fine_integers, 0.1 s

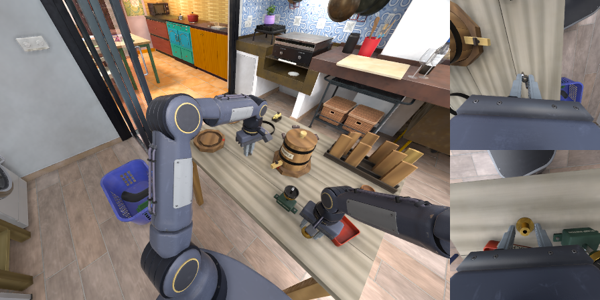R 391 -114 28, -1 0 -100, 30 95 0, 42. L 535 209 143, 0 0 -100, -85 53 0, 12. Base. Camera 44 42 657, 62 36 -70, 50 -86 0
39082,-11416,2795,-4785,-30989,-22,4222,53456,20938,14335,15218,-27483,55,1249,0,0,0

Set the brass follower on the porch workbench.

39049,-11385,2870,-4785,-30989,-21,4222,53477,20934,14325,15217,-27481,56,0,-17,-9,2
